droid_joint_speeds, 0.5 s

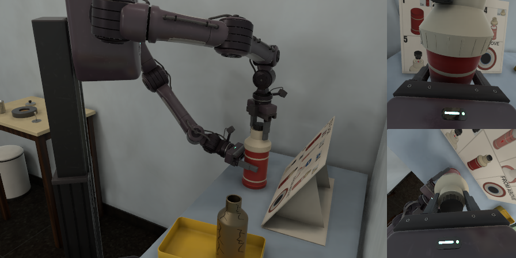R joints 82 5 -105 57 -73 2 -55, 556 -29 212, 0 0 -100, 31 -95 0, 57. L joints 25 12 -77 46 26 22 -134, 564 -39 92, 73 -67 -15, -68 -74 0, 90. Torso joints 926. Base. Camera 103 -1059 682, 18 91 -38, 98 -19 1

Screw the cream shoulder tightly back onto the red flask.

[0.00, 0.01, 0.02, 0.01, -0.01, -0.01, 2.16, 0.57, -0.10, -0.07, 0.08, 0.04, 0.17, -0.17, -0.05, 0.28, -0.004, 0.000, 0.000, 0.000]
